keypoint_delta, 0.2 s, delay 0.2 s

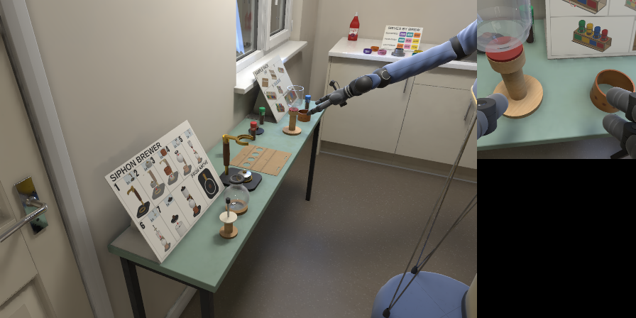R 389 653 1630, -67 61 43, 54 0 84, 101, tips 0 -62 177, 15 61 178, -15 61 178. Base. Camera 775, 0 50 86, 100 0 0

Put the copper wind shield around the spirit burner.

R516505581496496523522494516t500500500i500500500m500501500
